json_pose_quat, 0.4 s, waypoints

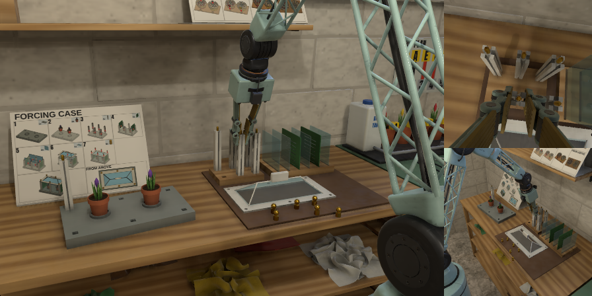R 635 -465 170, 26 -22 -94, -65 -76 0, 22. Camera 74 658 550, 47 -83 -32, -87 -49 1
{"arm": {"position": [0.635, -0.465, 0.170], "rotation": [0.060, 0.924, -0.342, 0.162], "gripper": 0.022}}

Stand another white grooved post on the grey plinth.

{"arm": {"position": [0.635, -0.465, 0.193], "rotation": [0.061, 0.923, -0.342, 0.163], "gripper": 0.000}}
